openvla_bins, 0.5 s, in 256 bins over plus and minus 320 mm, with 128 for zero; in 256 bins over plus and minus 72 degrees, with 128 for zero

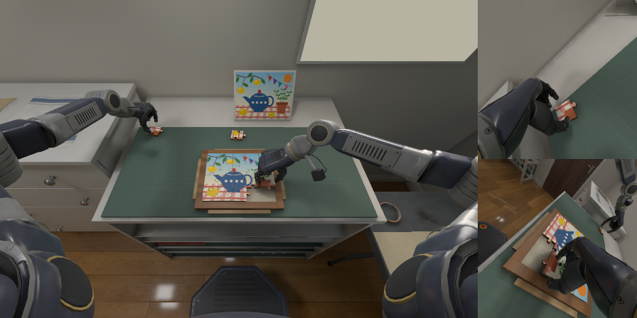R 97 70 638, -3 59 81, -100 2 -5, 28, tips 15 17 124, 15 76 125, 7 43 68, -10 41 61, -22 40 55. L -357 -140 786, 1 57 82, -16 81 -56, 32, tips 15 -14 125, 15 -79 125, 6 -43 74, -10 -40 66, -22 -39 59. Base. Head 0 54. Camera 605, 0 -59 -81

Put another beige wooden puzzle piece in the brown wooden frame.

128 129 129 128 128 128 34 128 127 128 128 129 128 128 128 128 128 128 128 128 128 128 128 128 128 128 128 128 85 128 128 128 128 128 128 128 128 128 128 128 128 128 128 128 128 128 128 128 128
